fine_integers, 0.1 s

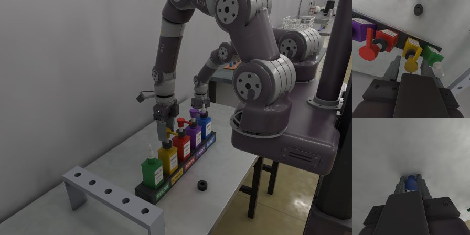R 528 -383 17, 0 1 -100, -61 -79 0, 31. L 403 98 209, 0 1 -100, -19 98 1, 56. Base. Camera -80 731 688, 50 -73 -46, -83 -56 -3
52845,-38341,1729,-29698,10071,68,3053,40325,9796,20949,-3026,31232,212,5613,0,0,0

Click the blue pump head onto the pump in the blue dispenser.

52830,-38337,3394,-29701,10072,39,2085,40253,9743,22541,-3095,31236,155,5613,15,-9,2
